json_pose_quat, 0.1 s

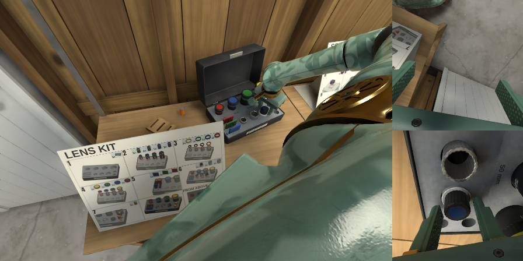R 278 -620 869, 0 -26 -97, 100 -1 0, 42. L 363 268 1127, -1 1 -100, 30 95 1, 110. Base. Head -42 55. Camera 95 -48 1443, 43 -38 -82, -67 -74 0
{"right": {"position": [0.278, -0.620, 0.869], "rotation": [0.092, 0.705, 0.697, -0.094], "gripper": 0.042}, "left": {"position": [0.363, 0.268, 1.127], "rotation": [0.003, -0.151, -0.989, -0.003], "gripper": 0.110}, "base": [0.000, 0.000, 0.000], "head": [-0.734, 0.959]}

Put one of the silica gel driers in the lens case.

{"right": {"position": [0.279, -0.620, 0.870], "rotation": [0.091, 0.705, 0.698, -0.093]}, "head": [-0.732, 0.958]}
